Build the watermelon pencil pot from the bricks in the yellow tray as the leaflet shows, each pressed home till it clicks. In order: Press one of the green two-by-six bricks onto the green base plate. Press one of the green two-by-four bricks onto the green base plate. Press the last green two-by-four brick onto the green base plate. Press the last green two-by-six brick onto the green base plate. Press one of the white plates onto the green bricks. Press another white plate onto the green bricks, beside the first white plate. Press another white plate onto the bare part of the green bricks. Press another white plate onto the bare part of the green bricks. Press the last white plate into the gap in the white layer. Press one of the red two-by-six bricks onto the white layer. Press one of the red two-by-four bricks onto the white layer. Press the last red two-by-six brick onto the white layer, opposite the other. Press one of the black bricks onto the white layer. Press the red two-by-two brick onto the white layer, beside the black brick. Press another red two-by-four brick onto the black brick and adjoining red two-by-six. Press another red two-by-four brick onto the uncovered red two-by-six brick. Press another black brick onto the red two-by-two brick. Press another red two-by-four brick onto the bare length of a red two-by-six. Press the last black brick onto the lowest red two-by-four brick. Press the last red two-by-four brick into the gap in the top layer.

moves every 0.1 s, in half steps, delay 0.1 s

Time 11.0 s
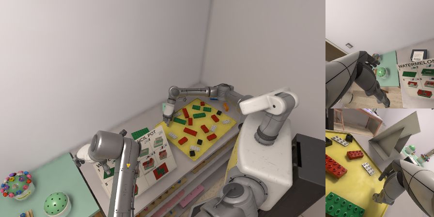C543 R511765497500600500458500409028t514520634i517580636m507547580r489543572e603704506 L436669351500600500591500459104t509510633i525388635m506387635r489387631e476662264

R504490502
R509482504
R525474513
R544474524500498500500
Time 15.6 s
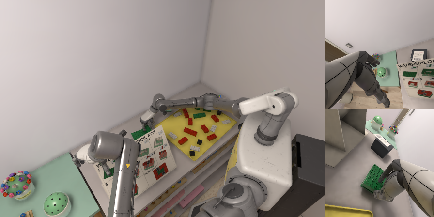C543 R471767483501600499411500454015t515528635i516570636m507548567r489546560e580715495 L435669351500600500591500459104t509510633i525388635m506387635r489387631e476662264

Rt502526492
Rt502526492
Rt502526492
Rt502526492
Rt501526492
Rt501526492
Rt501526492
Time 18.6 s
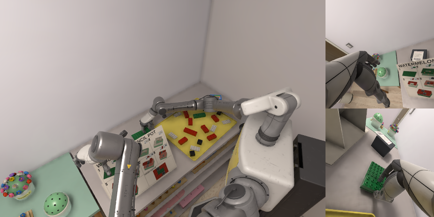C543 R470771482499600501411500455015t515527634i519568635m507548567r489546560e579717493 L436668350500600500591500459104t509510633i525388635m506387635r489387631e476662264

R505532504t504535488
Rt504536487
Rt504536487
Rt504536487
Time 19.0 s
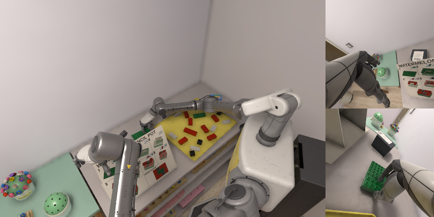C543 R470772482499600501411500455015t515527634i519567635m507548567r489546560e578718492 L436669350500600500591500459104t509510633i525388635m506387635r489387631e476662264

Rt504536487
Rt504536487
Rt504536487
R505528504t504536488
R505514504t504536488
R505496504t504536487
R505484504t504536487
R505470504t504536488e502484514
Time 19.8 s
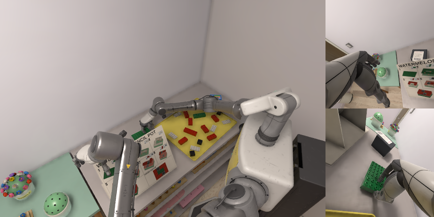C543 R470771482500600501411501455015t515527634i519567635m507548567r489546560e579717493 L435669351500600500591500459104t509510633i525388635m506387635r489387631e476662264

R511444509t504535488
R516432523t504535488
R524450550500498500500t504534488
R531480577500496500500t504534488
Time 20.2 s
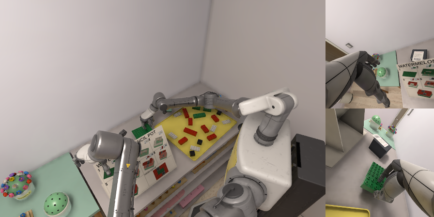C543 R472761486500600501410500456015t515527634i519568635m507548567r489546560e581712497 L436668351500600500591500459104t509510633i525388635m506387635r489387631e476662264

R538496592498496499500t504534488
R540504592498496499500t504534488
R539504590t504534488
R539504590500496500500t504534488
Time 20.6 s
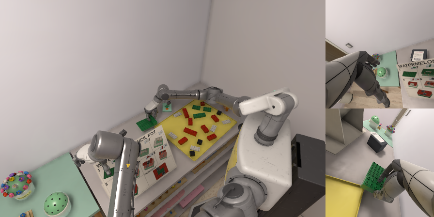C543 R479760504500600500412500453015t515527634i518568635m507548567r489546560e586707502 L436669351500600500591500459104t509510633i525388635m506387635r489387631e476662264

R536512582t504534488
R532520571500498500500t503534488
R519526541t503534488
R508530512t503534488
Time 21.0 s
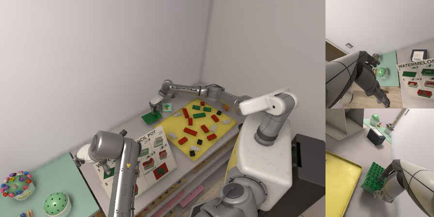C543 R486763522500600500413500451015t515527634i518568635m507548567r489546560e587704503 L436669351500600500591500459104t509510633i525388635m506387635r489387631e476662264

R501528498t503534488i504468486
R502522496t503534488
R502518496t503534488
R503514499t503534488
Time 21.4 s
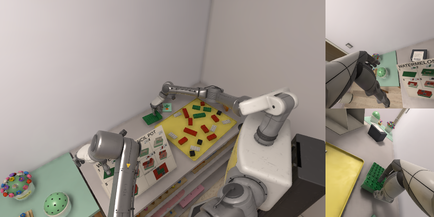C543 R487769524500600500413500451015t515527634i517568635m507548567r489546560e586706502 L436669351500600500591500459104t509510633i525388635m506387635r489387631e476662264

R503508499t503534488
Rt503534488
Rt503534488
R501500498t502534488
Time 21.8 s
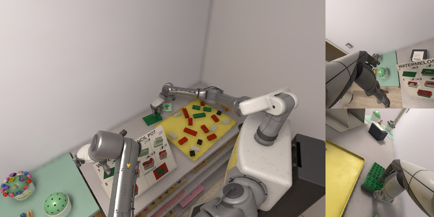C543 R487771524500600500413500451015t515527634i516568635m507548567r489546560e585707501 L436669351500600500591500459104t509510633i525388635m506387635r489387631e476662264

Rt502534488
Rt502534488
Rt502534488
Rt501534488
Rt501526492i505475490
Rt500509498i501491498
R501498498t500499500i499500500
Ri498501500
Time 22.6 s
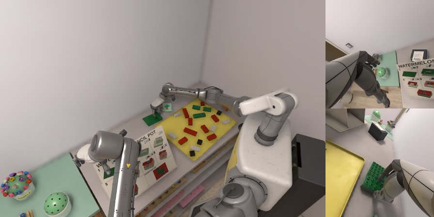C543 R487771524500600500413500451016t515527634i519569636m507548567r489546560e585707501 L436669351500600500591500459104t509510633i525388635m506387635r489387631e476662264

R503498499t500500499i499501500
Ri499501500
R503494499t500498500i499503500
R501484498t499495500i499508499m500499503r500499503
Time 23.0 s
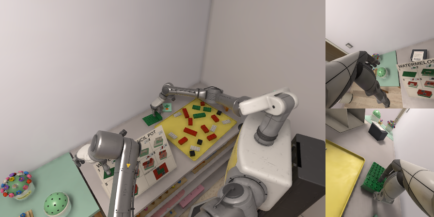C543 R487771524500600500413500451019t514524634i516571636m507548567r489546560e585707501 L436669351500600500591500459104t509510633i525388635m506387635r489387631e476662264

R503470497i500508499m500499504r500498506
R515456500500508500500t500499500i500505500m500500508r500497507
R529450504500518500500i500502500m500500507r500498507
R545464507500526500500t500499500i500502500m500500507
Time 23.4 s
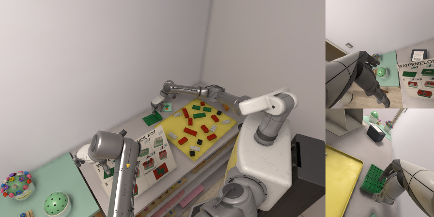C543 R489764524500600500411500455026t514521634i516579635m507547574r489543567e589705503 L436669351500600500591500459104t509510633i525388635m506387635r489387631e476662264

R553482508499532502500t500499500i500502500m500499505r500500503
R558494508499536502500m500500502
R558498508498538499500m500500501
R558500506498538499500e569494502
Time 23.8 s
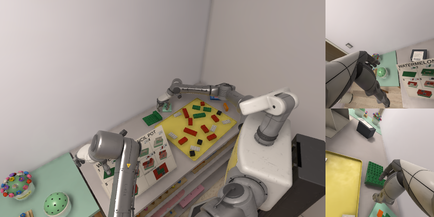C543 R500761526500600500402500478028t514520634i516581635m507547579r489543571e605704506 L436669351500600500591500459104t509510633i525388635m506387635r489387631e476662264

R556498507500536500500m500500501r500500501
R556496507500536500500
R558498508500536500500
R558498508500536500500
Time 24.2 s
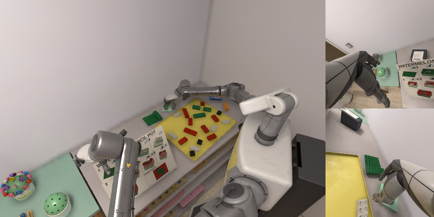C543 R513760528500600500400500507028t514520634i516581635m507547580r489543571e621703506 L436669351500600500591500459104t509510633i525388635m506387635r489387631e476662264

R556498507500536500500
R557500506500536500500
R558500506500538500500
R558498508500538500500
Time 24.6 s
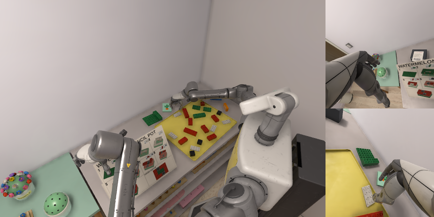C543 R525760530500600500406500534028t514520634i516581635m507547580r489543572e634704503 L436669351500600500591500459104t509510633i525388635m506387635r489387631e476662264

R556498507501536498500
R556498507501536498500
R556498507500536500500
R558498508500536500500
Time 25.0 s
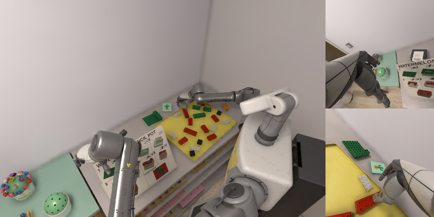C543 R537760533499600500419500559028t514520634i516581635m507547580r489543572e644707499 L436669351500600500591500459104t509510633i525388635m506387635r489387631e476662264

R556498507501536498500
R556500507501536498500
R556500507501536498500
R556498507499536497500
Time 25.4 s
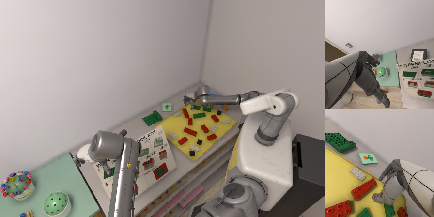C543 R550760535499600500439499579028t514520634i516581635m507547580r489543572e652710493 L436669351500600500591500459104t509510633i525388635m506387635r489387631e476662264

R558498508499538497500
R556498507501536498500
R556498507500536500500
R556498507500536500500
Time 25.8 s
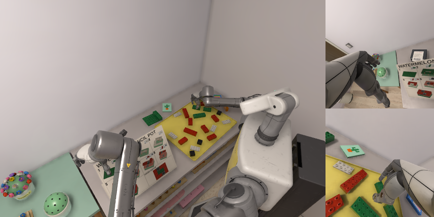C543 R562759537499600500463500593028t514520634i516581635m507547580r489543572e657714488 L436669351500600500591500459104t509510633i525388635m506387635r489387631e476662264

R557500506501536498500
R556500507499536497500
R556500507499536497500
R556498507501536498500
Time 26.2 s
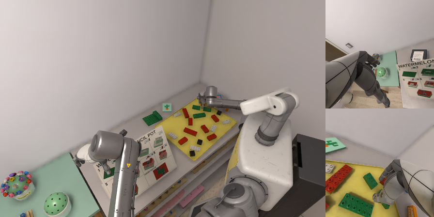C543 R574759539499600500490500600028t514520634i516581635m507547580r489543572e661717483 L436669351500600500591500459104t509510633i525388635m506387635r489387631e476662264

R554500507501536498500e505510489
R552508506499534497500e502510490
R545516507499530497500e501514487
R529524504500520500500
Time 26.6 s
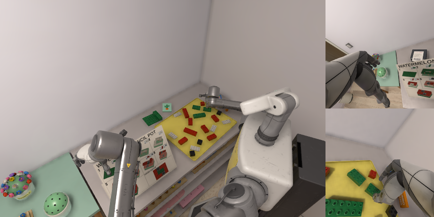C543 R586760541500600500517500599028t514520634i516581635m507547580r489543572e663719480 L436669351500600500591500459104t509510633i525388635m506387635r489387631e476662264

R513526499500510500500
R505514498
R501502498
hold
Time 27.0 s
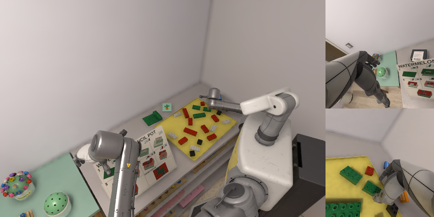C543 R589765542500600500523500597028t514520634i516581635m507547580r489543572e663722477 L436669351500600500591500459104t509510633i525388635m506387635r489387631e476662264

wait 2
R498506499
R498514499
R498520499
R498524499500498500500t500501500i500499500
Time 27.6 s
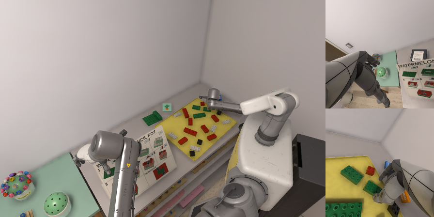C543 R588766542500600500523500597028t514520634i516581635m507547580r489543572e663723477 L436669351500600500591500459104t509510633i525388635m506387635r489387631e476662264

R499522497t501505500i500496500
R501516498
Rt501504500i500496500
Rt500503500i500496500
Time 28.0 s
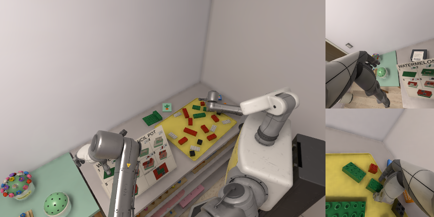C543 R588771542500600500522500597023t514524634i516578635m507547580r489543572e662724476 L436669351500600500591500459104t509510633i525388635m506387635r489387631e476662264

R501498498t500503500i500496500
Rt501503500i500496500
Rt501504500i500496500
R501496498i500496500
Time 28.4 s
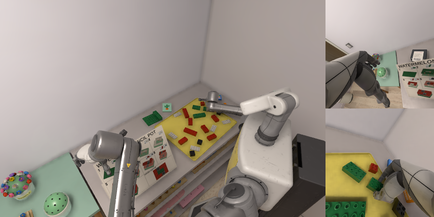C543 R588772542500600500522500597017t515527634i516574635m507547580r489543572e662725476 L436669351500600500591500459104t509510633i525388635m506387635r489387631e476662264

R501486498i500496499
R499472497t501512497i502487497m500500497r500501497
R491454496500498500500t502521493i503479493r500500497e495482522
R472440494500494500500t502524492i503478492m500500496r500500497
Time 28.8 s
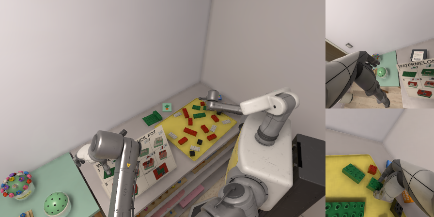C543 R587768541500600500522500597015t515529634i517572635m507547578r489544570e662724476 L436669351500600500591500459104t509510633i525388635m506387635r489387631e476662264

R441452491500488500500t502524493i503476492m500500497r500500497
R414474488500484500500t502524493i504477492m500500497r500500497
R401488486500482500500t502524492m500500497r500500497
R397494485500480500500t502524492m500500497r500501497e428506533
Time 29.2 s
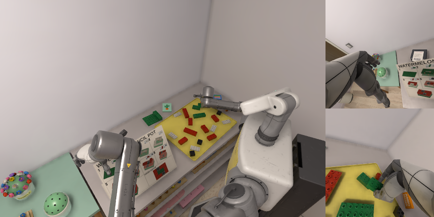C543 R573760540500600500513500599014t515529634i516571635m507547574r489543566e655722483 L436669351500600500591500459104t509510633i525388635m506387635r489387631e476662265

R398496483500478500500t502524492m500500497r500501497e427504531
R401496482500480500500t502524493m500500497r500501497e425508526
R401496482499480502500t502524493m500500497r500501497e420510521
R400496484499480502500t502524493m500501497e420506517
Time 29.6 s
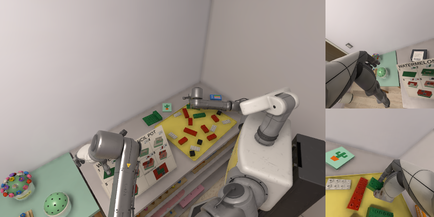C543 R550759536501600500497500600014t515529634i516571635m507547570r489545562e638724490 L436669351500600500591500459104t509510633i525388635m506387635r489387631e476662264

R397496485499480502500t502524492r500501499e419504514
R398496483501480503500t502524492m500501499r500501499
R400496484501480503500t502524492
R400496484499478502500t502524492
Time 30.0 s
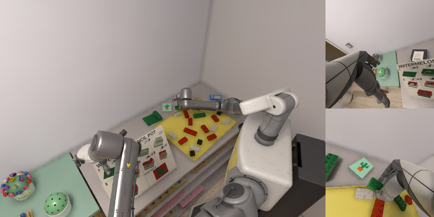C543 R527759533501600500482500598014t515530634i516571635m507548568r489546560e621725493 L436669351500600500591500459104t509510633i525388635m506387635r489387631e476662264

R400496484499478502500t502524492
R400496484501480503500t502524492
R400498484501480503500t502523492e415490499
R398498483499480502500t502523492e416486497
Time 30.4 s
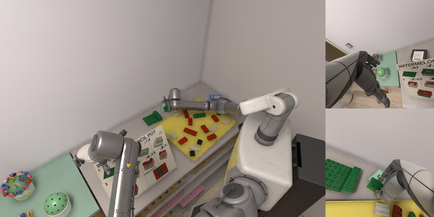C543 R505759530501600500467500594014t515530634i516571635m507548568r489546560e602725493 L436669351500600500591500459104t509510633i525388635m506387635r489387631e476662264

R400496484499480502500t502524493e414484492
R402498484501480503500t502524493
R412506487501482503500t502524493
R427518487501486503500t502524492
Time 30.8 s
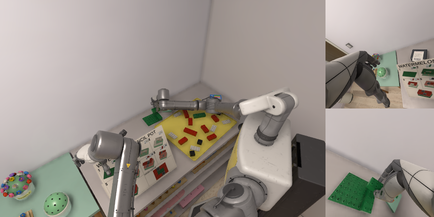C543 R482759526501600500453500588014t515529634i516571635m507548568r489546560e584721492 L436669351500600500591500459104t509510633i525388635m506387635r489387631e476662264

R456522491501490503500t502524492
R482522496t502524492
R498514499499498502500t502524492
Rt502524492
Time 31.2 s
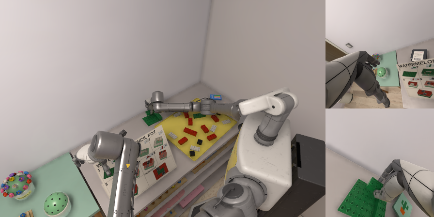C543 R473763525500600500448500585014t515530634i516571635m507548568r489546560e575720489 L436669351500600500591500459104t509510633i525388635m506387635r489387631e476662264

R503500499t501524492
Rt501524492
Rt501524492
Rt501524492
Rt501524492
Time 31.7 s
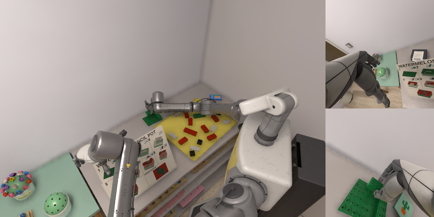C543 R473764525500600500448500585014t515530634i516571635m507548568r489546560e575721488 L436669351500600500591500459104t509510633i525388635m506387635r489387631e476662264

Rt501524492
Rt501524492
R502502496500496500500t501524492
R501506494500492500500t501524492
R500508496t501524492
R501508498t501524492
R503512499t501524492
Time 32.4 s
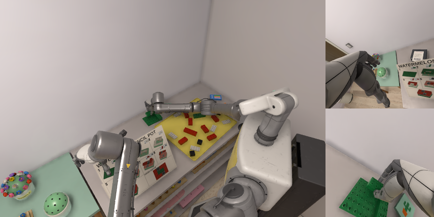C543 R473765524500600500445500583014t515530634i516571635m507548568r489546560e575721488 L436669351500600500591500459104t509510633i525388635m506387635r489387631e476662264

R504516500t501524492
R504516502t501524492
R505514502t501524492
R506510501t501524492
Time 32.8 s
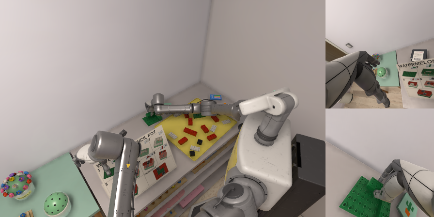C543 R473769525500600500445500583014t515530634i516571635m507548568r489546560e576722488 L436669351500600500591500459104t509510633i525388635m506387635r489387631e476662264

R504506500t501524492
R503502499t501523492
Rt501524492
Rt501523493
